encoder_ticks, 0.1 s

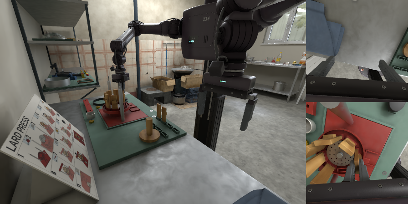R joints 101 64 -124 101 -65 0 23, 442 -353 172, 0 0 -100, -98 -22 0, 9. L joints 113 53 -125 93 -73 12 128, 505 329 265, 0 0 -100, 0 -100 0, 110. Torso joints 862. Base. Camera 882 474 451, -61 -70 -36, -76 66 0
3194,2778,633,3199,1314,2047,2309,9,3330,2653,628,3110,1220,2189,3504,110,862,0,0,2048

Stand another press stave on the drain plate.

3195,2778,633,3199,1314,2047,2309,21,3330,2653,628,3110,1220,2189,3504,110,862,0,0,2048
